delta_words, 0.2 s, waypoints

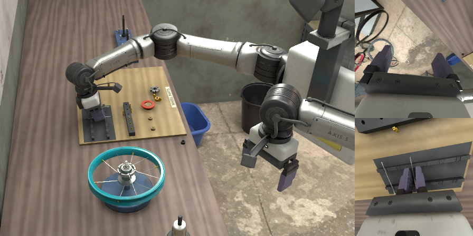R -229 948 1279, 29 96 6, 21 0 -98, 12. L 230 690 748, 0 100 0, -64 0 77, 94. Base. Camera 1830, 3 60 80, 100 -5 0

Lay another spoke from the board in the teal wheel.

R right 0 close 10 L right 0 B500500500
